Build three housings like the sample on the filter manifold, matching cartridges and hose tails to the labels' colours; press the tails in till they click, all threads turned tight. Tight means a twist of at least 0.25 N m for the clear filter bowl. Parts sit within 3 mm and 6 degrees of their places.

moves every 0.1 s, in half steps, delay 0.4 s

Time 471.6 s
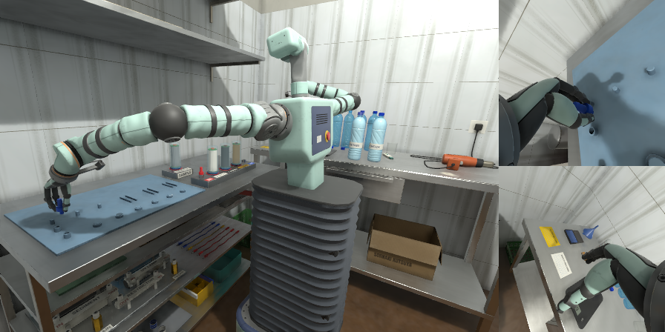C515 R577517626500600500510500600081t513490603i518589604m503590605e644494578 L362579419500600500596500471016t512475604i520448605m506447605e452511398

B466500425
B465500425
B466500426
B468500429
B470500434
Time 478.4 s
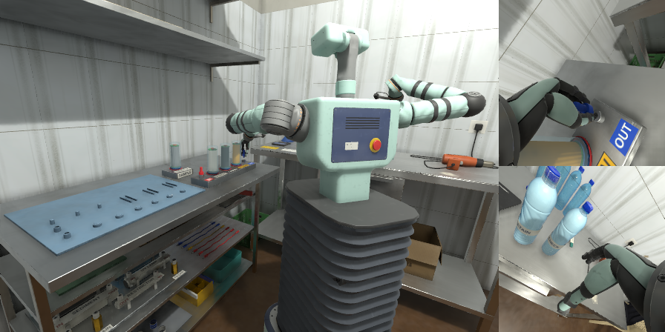C515 R681517561500600500565500576081t513490603i518589604m503590605e708494483 L494575605500600500562500421016t513475604i520448605m506447605e486521515

hold
hold
hold
L500502500
L498508499
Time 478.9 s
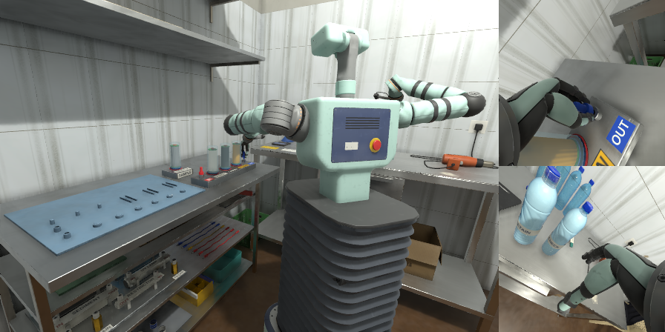C515 R681517560500600500565500576081t513490603i518589604m503590605e708494483 L494578603503600502562500421016t512475604i520448605m506446605e484523513

L499506497
L499500497
hold
hold
L499504497
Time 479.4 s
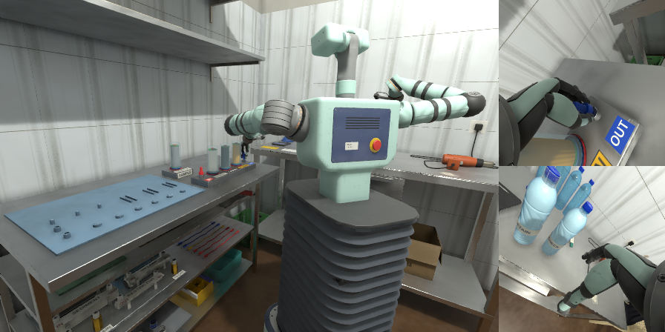C515 R681517561500600500565500576081t513490603i518589604m503590605e708494483 L494579604503600502562500421016t512475604i521448605m506446605e484524513

L499512497
hold
hold
hold
hold
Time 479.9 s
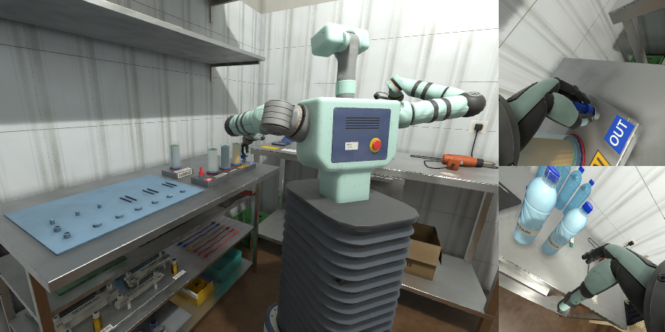C515 R681517561500600500565500576081t513490603i518589604m503590605e708494483 L494581604503600502562500421016t512475604i521448605m506447605e485524513

Lt502488497i499506499m499505498
L499498497500502500500t501496499i500502499m500502499
Lt500501500i500499500m500499500
Lt500501500
Lt500501500i500498500m500498500
L499496497t500502500i500497500m500497500
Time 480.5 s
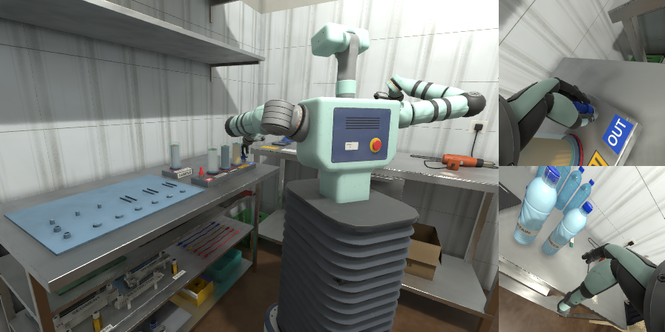C515 R681517561500600500565500576081t513490603i518589604m503590605e708494483 L494581604503600502562500421016t512476604i521448605m505447605e485525513

L499482497t500505500i500493500m500493500
L499462497t500506500
L499442497t500504500i499495500
L499428497e491462500
L500432496e493462501
